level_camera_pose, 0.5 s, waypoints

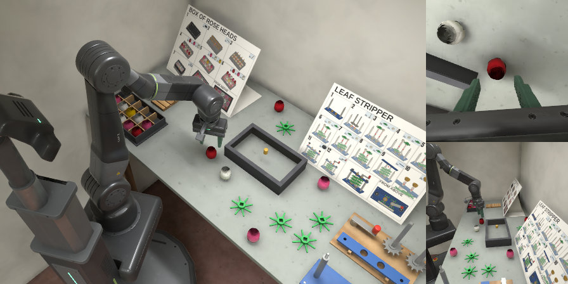R -11 1064 888, 2 100 9, -97 0 25, 54. Base. Camera 1151, 0 77 64, 100 0 0
R497766472502600509403500525054 B500500500

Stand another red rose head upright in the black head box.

R497776472
